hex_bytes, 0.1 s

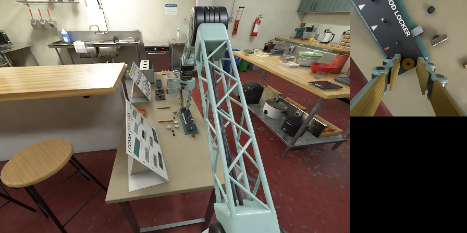R 79 621 997, 0 100 0, -88 0 47, 37. Base. Head -31 36. Camera 680, 0 59 81, 100 0 0

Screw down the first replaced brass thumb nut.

800800800800800800FFE800800800800800
